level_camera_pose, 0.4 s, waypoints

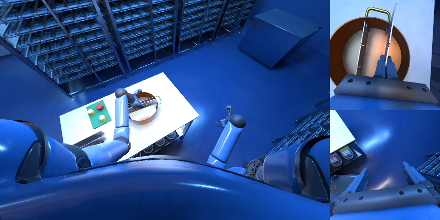R 424 731 306, 22 91 36, 95 -29 14, 94. L -188 759 463, 39 91 17, 41 -1 -91, 7. Base. Camera 903, 0 87 49, 100 0 0
R606683327522591536595471514094 L453690366539591517541499409007 B500500500

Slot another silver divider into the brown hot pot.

R606683326 L453701367539591517540500408000
